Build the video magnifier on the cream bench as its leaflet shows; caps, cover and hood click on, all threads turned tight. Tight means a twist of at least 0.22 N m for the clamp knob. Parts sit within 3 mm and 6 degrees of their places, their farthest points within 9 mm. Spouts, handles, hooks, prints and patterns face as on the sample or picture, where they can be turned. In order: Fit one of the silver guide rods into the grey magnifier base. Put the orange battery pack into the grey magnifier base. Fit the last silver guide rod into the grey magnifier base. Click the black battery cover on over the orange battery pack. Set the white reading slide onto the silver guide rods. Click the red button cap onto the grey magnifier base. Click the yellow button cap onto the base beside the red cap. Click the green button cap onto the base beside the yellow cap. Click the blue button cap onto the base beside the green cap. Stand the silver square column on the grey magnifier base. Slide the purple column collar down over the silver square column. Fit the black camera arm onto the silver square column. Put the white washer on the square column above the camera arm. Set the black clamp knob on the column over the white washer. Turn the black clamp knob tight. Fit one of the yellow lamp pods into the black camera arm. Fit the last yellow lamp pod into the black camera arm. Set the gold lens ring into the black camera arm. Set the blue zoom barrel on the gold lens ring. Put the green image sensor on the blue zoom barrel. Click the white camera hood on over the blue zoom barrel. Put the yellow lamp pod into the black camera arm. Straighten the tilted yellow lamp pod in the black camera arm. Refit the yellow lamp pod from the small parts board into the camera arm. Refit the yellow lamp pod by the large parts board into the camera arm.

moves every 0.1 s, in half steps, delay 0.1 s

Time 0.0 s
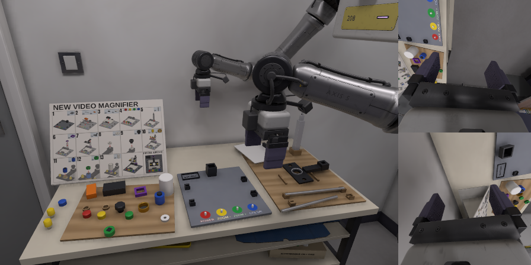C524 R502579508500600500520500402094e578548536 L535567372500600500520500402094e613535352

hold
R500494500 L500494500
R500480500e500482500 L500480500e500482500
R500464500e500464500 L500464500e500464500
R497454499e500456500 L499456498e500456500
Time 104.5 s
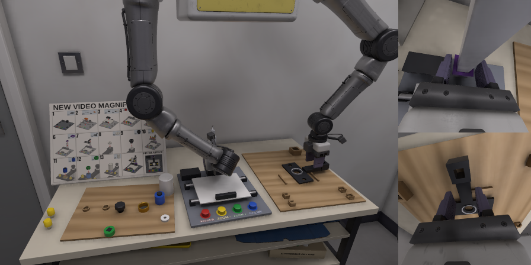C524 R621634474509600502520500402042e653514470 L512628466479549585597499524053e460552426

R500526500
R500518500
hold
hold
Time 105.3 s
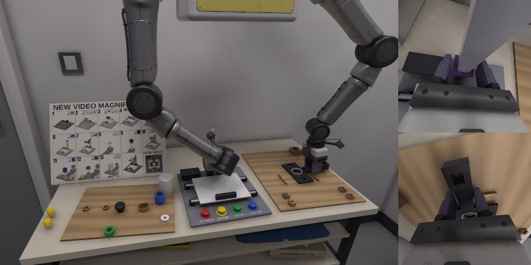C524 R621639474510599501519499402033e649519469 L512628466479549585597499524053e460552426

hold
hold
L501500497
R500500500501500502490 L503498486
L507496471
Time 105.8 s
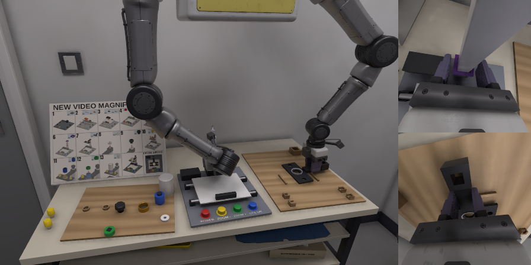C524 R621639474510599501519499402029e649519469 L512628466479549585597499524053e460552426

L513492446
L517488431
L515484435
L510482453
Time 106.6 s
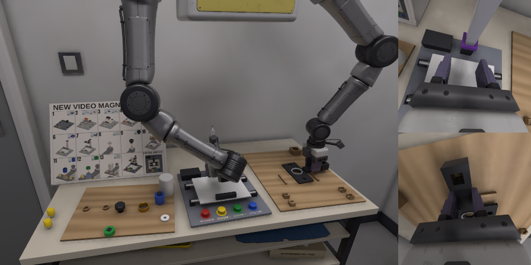C524 R621639474510600502519500402029e650519469 L514623447477554581596496529053e459550415

R475458495500486500500 L460510461481476482500
R451450491498476501500 L460512461481476482500
R436448489498470501500 L458512458481476482500
R429450489498466501500 L460512457480476480500
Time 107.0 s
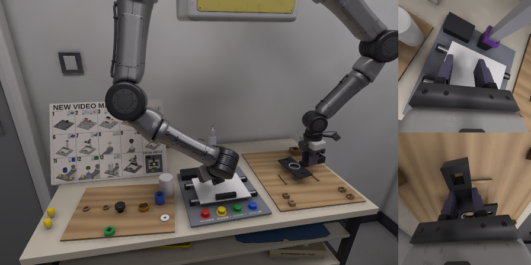C524 R613630472510600503532499405029e653515470 L505625438473569567588489547043e451548410

R425454487497464502500e494506516 L459512460478478481500
R425456487497464502500e491512515 L460512461479478483500
R426456489497464502500 L461512459481476482500
R426456486497466502500 L463512457480476480500
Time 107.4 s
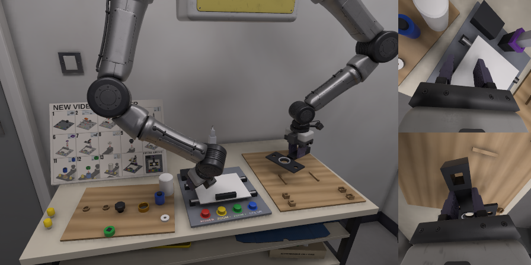C524 R597620470508600503557498418029e652516473 L496628429473582551576486564043e442544405

R425458487499466503500 L461512459480476480500
R423458488499464503500 L461512459479476483500
R425458487497464502500 L463512457479476483500
R426458486497464502500 L464512459480476480500
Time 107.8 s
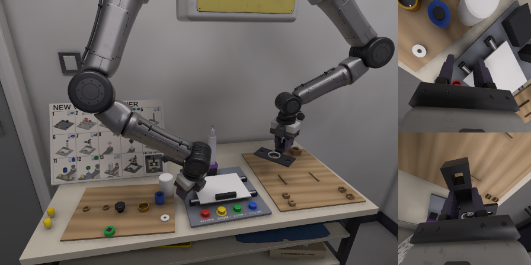C524 R581610467506600504577498436029e648521474 L488631419478592532561487578043e433540401

R425458487497464502500 L462514460480478480500
R425458487498464501500 L463514457480478480500
R427458488498466501500 L464514459479476483500
R426456486497466502500 L465516461479478483500
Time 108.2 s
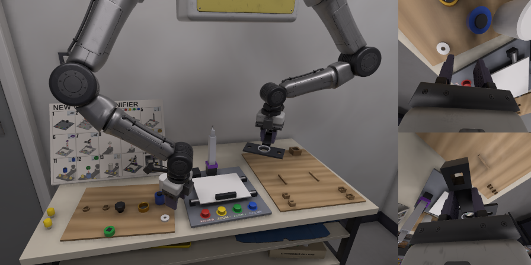C524 R564601464504600504592498460029e640528475 L479634410489598514544492590043e424535399

R425456487497464502500 L471516466482480483500
R425458487498464501500 L474516474487484487500e478490510
R426458486498464501500 L484516482492490491500
R427460488497464502500 L491514489494494494500
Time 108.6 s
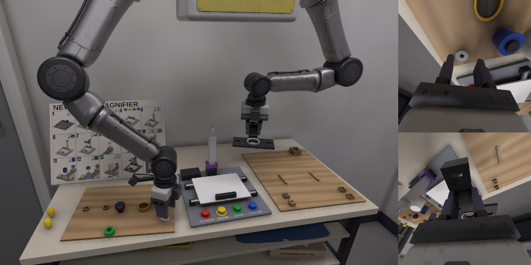C524 R548592461502600503599498486029e628537477 L473637403498600502530499595043e418532400

R427462488496466501500
R427464488497468502500
R437472488498472501500 L500500500
R453482490498476501500
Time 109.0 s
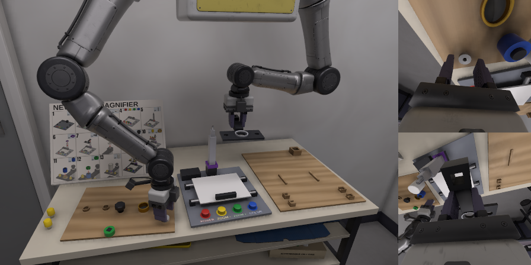C524 R532584458501600501599499512029e612545480 L472638402500600500528500596043e418532401

R468492495498484501500
R482502498498490501500
R492502498
hold
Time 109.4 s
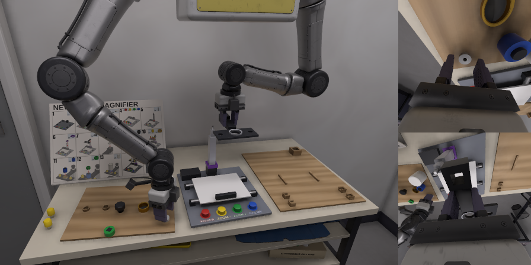C524 R526583457500600501597500524029e603548481 L472639402500600500529500596043e418532401

R500498500
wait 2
R489500498499500498500
R475502495
R464504492
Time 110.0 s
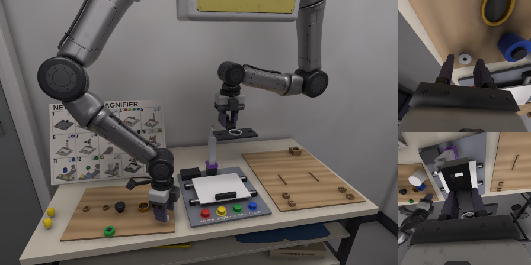C524 R525583457501600501597499524029e602548481 L473639402500600500529500596043e418532401

R461506492497500499500
R464506492
R472508494
R486512497
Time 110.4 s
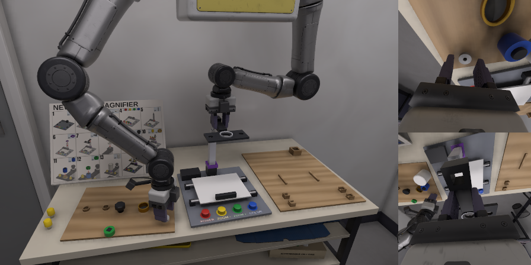C524 R517585455501600500597499524029e594550480 L473639402500600500529500596043e418532401

R496516498
R500518500
R500518500
R500514500
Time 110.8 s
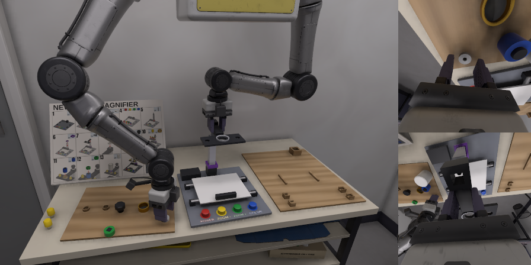C524 R515588455501600500597499524029e592551479 L473639402500600500529500596043e418532401

R500512500
hold
R500502500
hold
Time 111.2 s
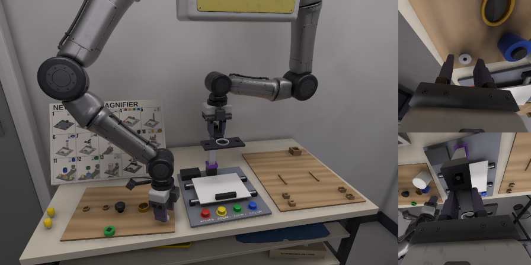C524 R515591455501600500597499524029e592551479 L473639402500600500529500596043e418532401

hold
R500508500
R500518500
R500522500
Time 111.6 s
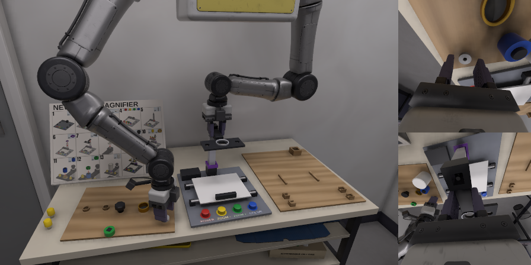C524 R515592455501600500597499524029e592551479 L473639402500600500529500596043e418532401

R500518500
R500510500
hold
hold
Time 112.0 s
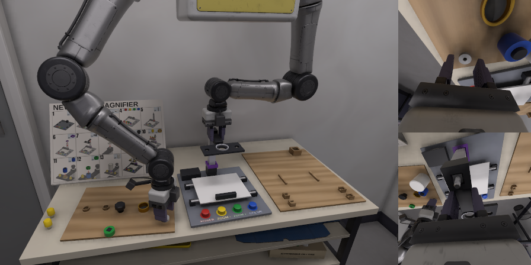C524 R515597455501600500597499524029e593551479 L473639402500600500529500596043e418532401

R502498499499502503500 L500512500
L501524502
L501526502
R500498500500500500500 L498520501
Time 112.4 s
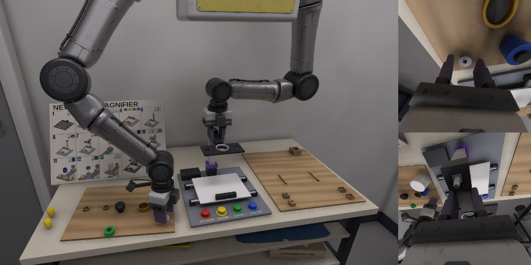C524 R515597454500600500597500523029e593551479 L473641402500600500529500596043e419533401

L500510500
hold
L500500500
R500500500500500500510 L499500498500498500481
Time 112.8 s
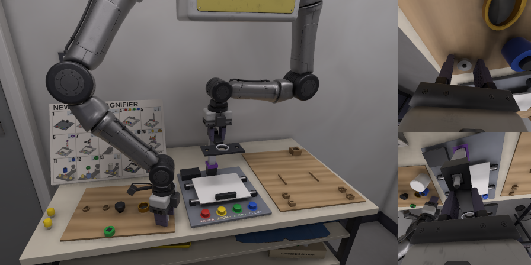C524 R515597455500600500597500523029e593551479 L473644403500600500529500596043e421534402

R500500500500500500509
hold
R500498500
hold
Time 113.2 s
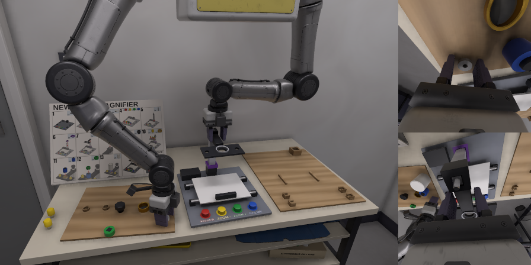C524 R515597454500600500597500523039e593551479 L473644402500600500528500596036e421534401

hold
R500498500
R500486500 L498500501500500500496
R500474500 L498498501
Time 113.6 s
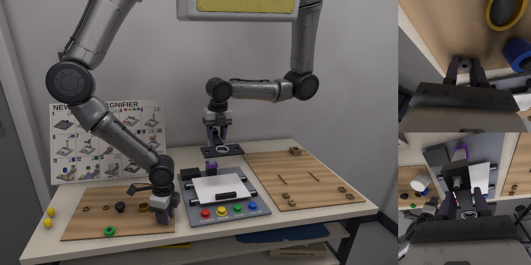C524 R515596454500600500597500523038e593551479 L473644402500600500528500596026e421534401

R503470498498506501500 L500486500
R507474496495512503500 L501468502
R513482491490520507500 L504442502
R518488491486528507500 L504422507502498499500
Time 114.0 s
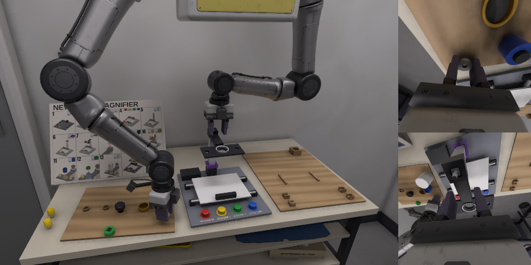C524 R516590454498600497599503517038e595550478 L473639403500600500528500596026e419533401

R520492490484530508500 L509408513502492499500
R518496488483532511538 L514404522500488500500
R520498487483532511500 L522406533500484500500
R521498489485532510500 L528410544500480500500
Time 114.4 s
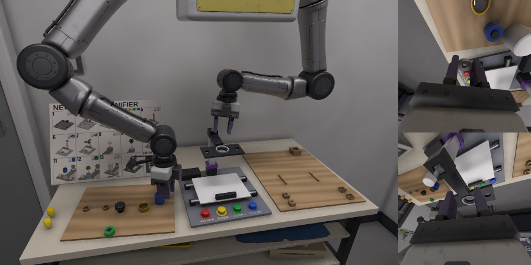C524 R520588451488598486599511492038e605548474 L475619407500600500521500598026e410525398

R520498490485532510500 L536420555500474500500
R520498490485532510500 L540430565500470500500e512514504
R520500490485532510500 L544440571500466500500e526526507
R520500490483532511500 L548450576501464502500e540534507
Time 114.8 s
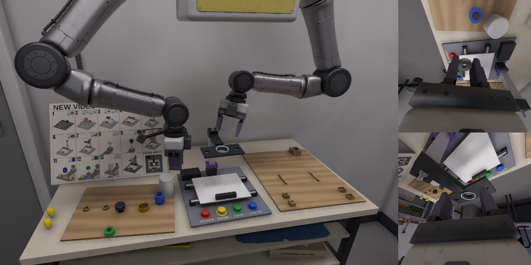C524 R525588449477595479593515467063e615545469 L483602419500600500501500600026e409524397

R520498490483532511500 L549458575500464500500
R520498490485532510500 L550462577500464500500
R518500491485532510500 L548462576500464500500
R518500491483532511500 L548462576500464500500
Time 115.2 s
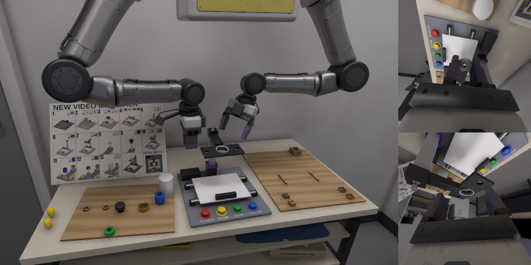C524 R529588447464590475581516443076e626539464 L493592436500600500474500597026e420532399

R519500492483532511500 L548464576500464500500
R519500492485530510500 L548468576500464500500
R518500491485530510500 L546472575501464502500
R519500492485532510500 L544476571501466502500
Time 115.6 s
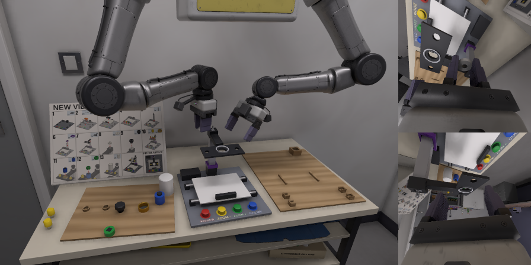C524 R533588445451583474563514424076e635533459 L504585453500600500448500586026e436542403

R521502491485532510500 L539488560502472499500
R519504492483532511500 L530500550502478499500
R518504491483532511500 L518512531500486500500
R519506492485530510500 L510516515500492500500
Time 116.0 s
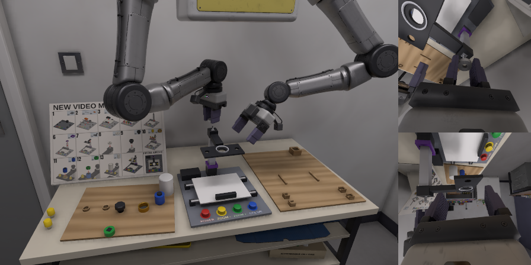C524 R537588443439576478542507409076e642526454 L512583465500600500433500574026e451547409

R516508492487526506500 L502510503
R509512496489520505500
R495520496493512504500
R482530495
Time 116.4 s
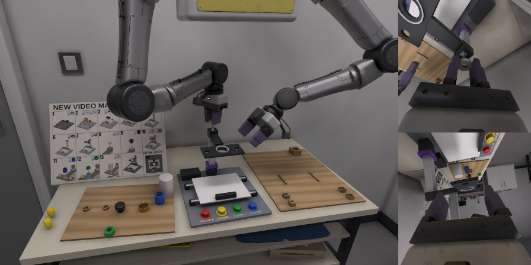C524 R540591442432571483525500403076e645521450 L512585466500600500431500572026e453548410

R470534491500502500500
R466534491
R472528494
R481520496
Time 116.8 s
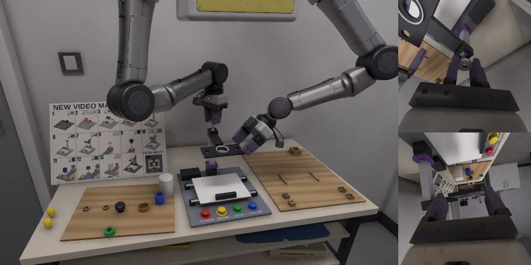C524 R534598440431570484523500403076e639527447 L512585466500600500431500572026e453548410

R492510498
R497502499
hold
R500500500500500500483 L500502500
R500500500
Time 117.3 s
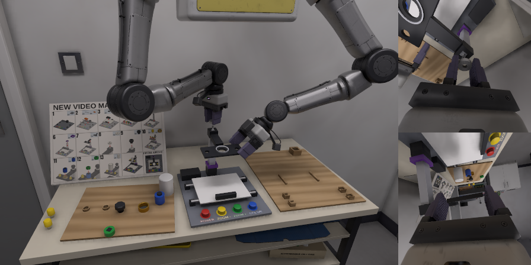C524 R532600440431571484523500403076e636529447 L512585466500600500431500572026e453548410

L500500500
hold
hold
hold
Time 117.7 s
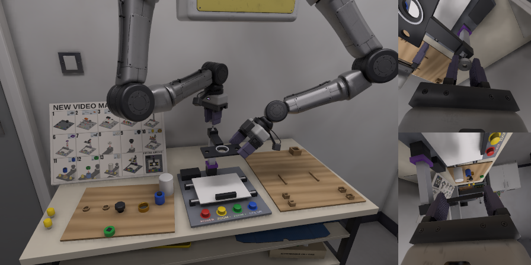C524 R532600440431571484523500403069e636529447 L512585466500600500431500572026e453548410

R498500501500500500493
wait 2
R500498500500500500504
hold
R500498500
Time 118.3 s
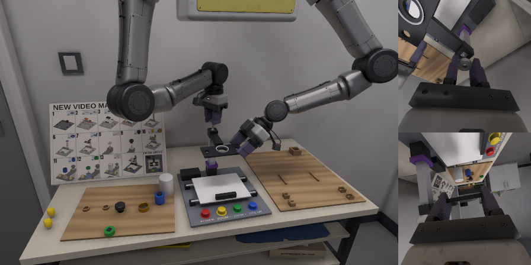C524 R532600440431571483523500403063e636529447 L512585466500600500431500572026e453548410

R498498501501500502500
hold
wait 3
L499508498
L499518496
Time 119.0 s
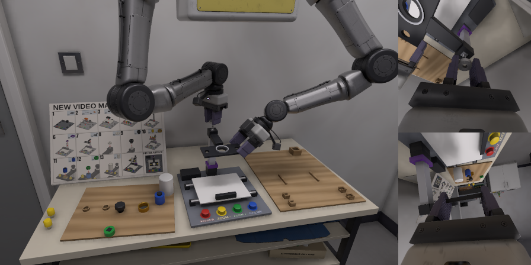C524 R532599440432571483523499403063e636529447 L512585466500600500431500572026e453548410

L501524497
R501498502 L500526500503500501500
L498522501
L500516500500500500500
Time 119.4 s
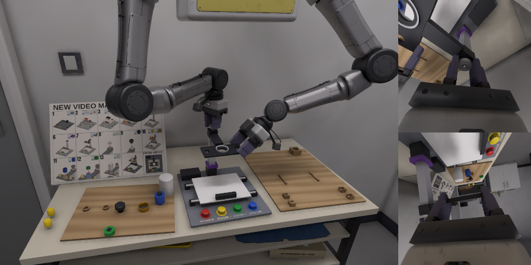C524 R532599440431571483523499403063e636529447 L512590466500600501431499572026e453548410

L500508500
hold
hold
L500500500500500500512
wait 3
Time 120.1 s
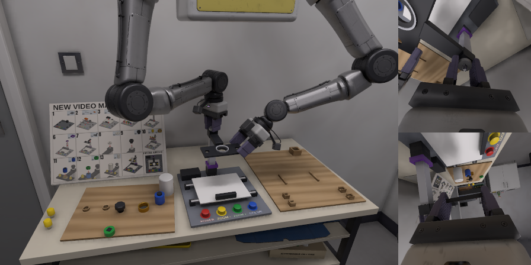C524 R532599440432571483523499403063e636529447 L512592466500600501431499572026e452548410

hold
hold
L500492500
L500478500
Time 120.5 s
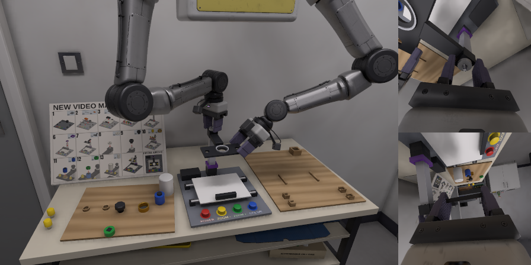C524 R532599440432571483523499403063e636529447 L512592465500600501431499572038e452548410

L491470494500498500500
L479470485500496500500
L458488472500494500509
L440516460500490500500
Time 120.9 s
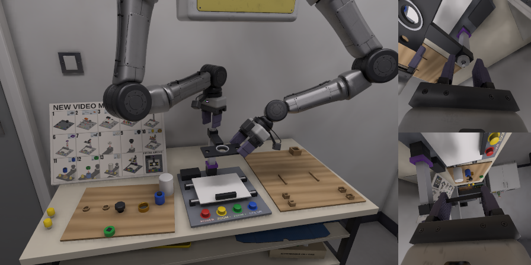C524 R532599440432571483523499403063e636529447 L510586464500600501430499571038e451547408

L427538450500488500500
L422546446500486500500
L420548447500486500500
L422548446500486500500
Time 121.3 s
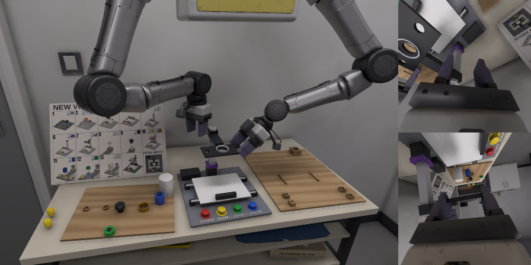C524 R532599440432571483523499403063e636529447 L495592454500600501424499565047e436539397

L420548447500486500500
L420548447500486500500
L422548446500486500500
L422546446500488500500e445454486
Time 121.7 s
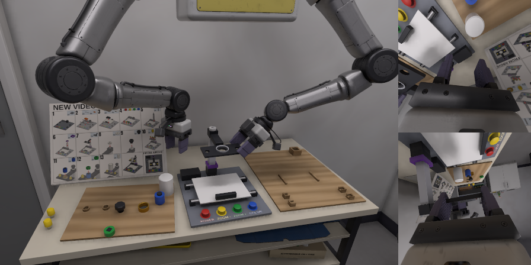C524 R532599440432571483523499403063e636529447 L478603442500600501417500556047e422528389

L422546446500488500500
L420548447498486501500
L422548446498486501500
L422546446500486500500
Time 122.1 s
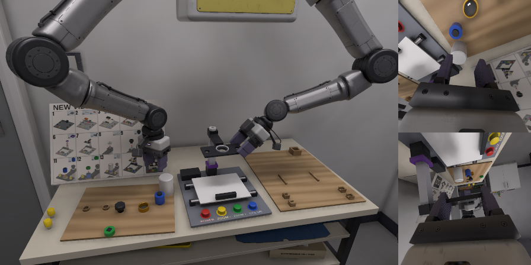C524 R532599440432571483523499403063e636529447 L460614430500600500412500548047e412518386

L422546446499486498500
L422546446499486498500
L431546452500488500500
L443544461500492500500
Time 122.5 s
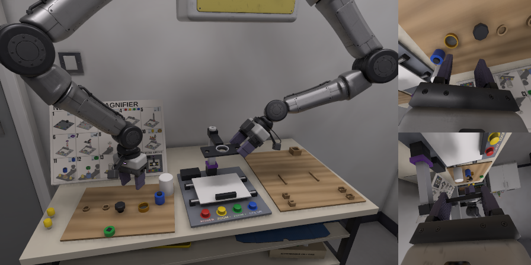C524 R532599440432571483523499403063e636529447 L443624418501600500407501538047e407512385

L463538476500494500500
L482528490
L495518496
hold
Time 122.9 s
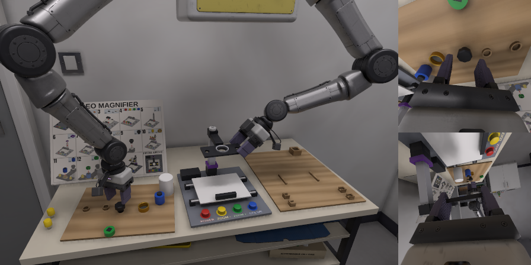C524 R532599440431571483523499403063e636529447 L434632412501600500406501533047e408513385

hold
hold
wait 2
L500502500500504500500
L500504500501510502500
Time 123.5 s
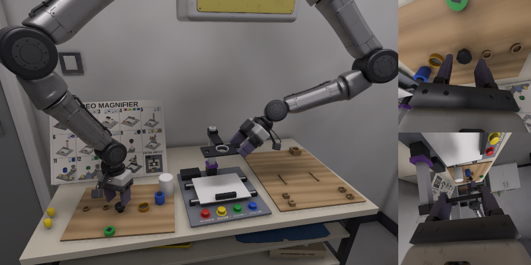C524 R532599440431571483523499403063e636529447 L434633412501600500406501534047e408514385

L500508500501516502500
L502514499498518501500
L503524501500514500500
L501530502500508500500
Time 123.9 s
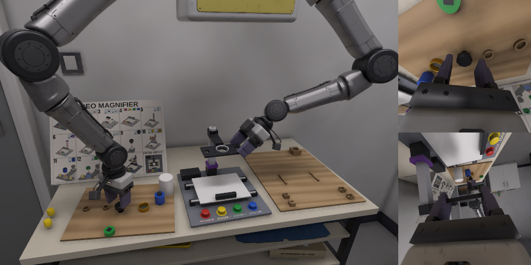C524 R532599440431571483523499403063e636529447 L434636412500600500410500544047e409515387

L500528500
L498522501
L502512499
L500504500
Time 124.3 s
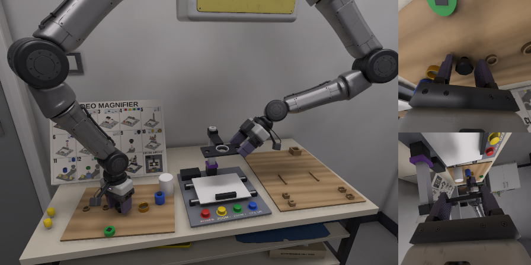C524 R532599440431571483523499403063e636529447 L434642411500600500411500546047e411520389

hold
L500500500500500500479
hold
hold
hold
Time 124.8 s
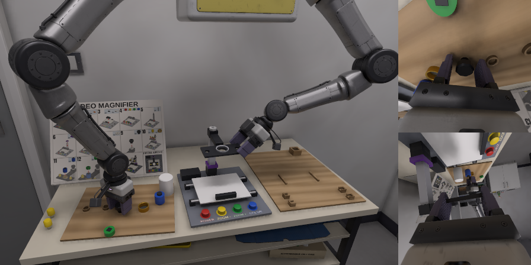C524 R532599440431571483523499403063e636529447 L434642411500600500411500546047e412520389

hold
hold
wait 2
L498498501500500500491
L500486500
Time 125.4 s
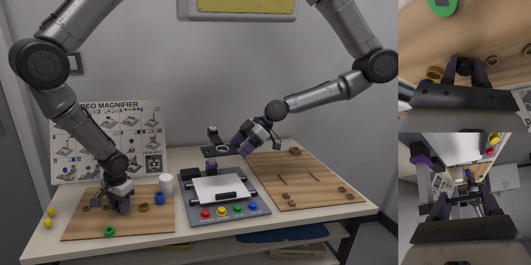C524 R532599440431571483523499403063e636529447 L434642411500600500411500546032e412520389

L505472504
L523458516500494500500
L543446529500488500500
L561440542500484500500
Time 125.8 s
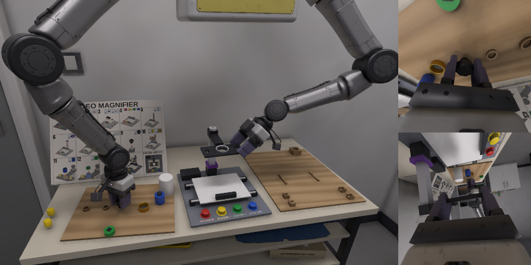C524 R532599440431571483523499403063e636529447 L436636413500600500411500545032e410517387

L568440549500482500500
L572442551500480500500
L574442552502480499500e527512490
L576444551502480499500e533518493
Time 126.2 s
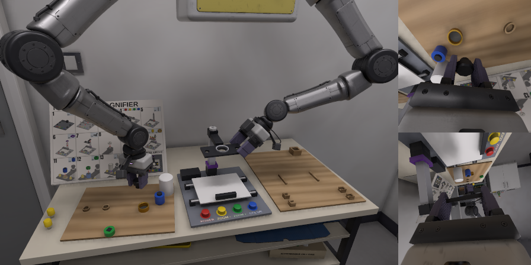C524 R532599440431571483523499403063e636529447 L450623423500600500405500533032e412516383

L574444552500480500500
L574444552500480500500
L574444552500480500500
L573446550500480500500
